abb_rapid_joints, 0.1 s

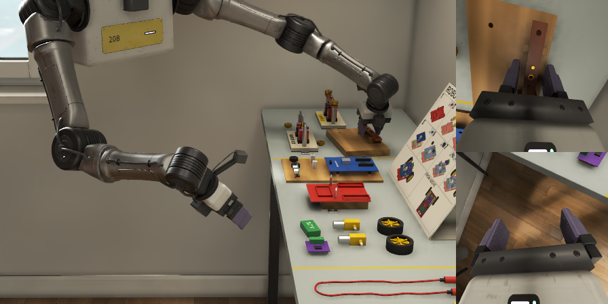R joints 33 13 -15 71 59 -88 112, 596 -153 905, 6 66 -74, 99 -15 -5, 94. L joints 50 57 -71 53 63 -87 -38, 446 647 872, -38 29 -88, 60 80 1, 42. Torso joints 441. Base. Camera 1554 -1152 1557, -65 68 -35, 72 69 0
T_ROB_R: MoveAbsJ [32.5,13.0,-14.7,70.8,59.2,-88.0,112.0], vmax, fine, tool0;
T_ROB_R: g_MoveTo 94.0;
T_ROB_L: MoveAbsJ [50.4,57.2,-70.8,52.7,63.2,-87.3,-38.4], vmax, fine, tool0;
T_ROB_L: g_MoveTo 42.1;
Set_torso [441.1];
Set_base [0.0,0.0,0.0];

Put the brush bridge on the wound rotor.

T_ROB_L: MoveAbsJ [50.4,57.3,-70.8,52.8,63.2,-87.4,-38.4], vmax, fine, tool0;
T_ROB_L: g_MoveTo 2.1;
